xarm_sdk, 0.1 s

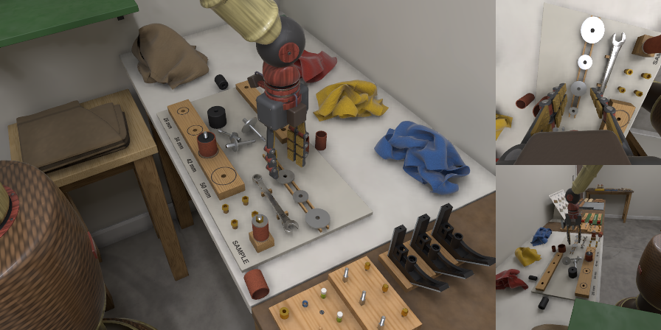R 629 -89 65, 1 -1 -100, -97 -25 -1, 52. Base. Camera 310 -681 705, 27 67 -69, 90 -43 -7
arm.set_servo_cartesian([629.0, -89.2, 64.6, -179.5, -0.4, -75.6])
arm.set_gripper_position(335)
base.move(0.0, 0.0, 0.0)

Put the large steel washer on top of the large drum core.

arm.set_servo_cartesian([628.8, -89.7, 62.9, -179.5, -0.4, -75.6])
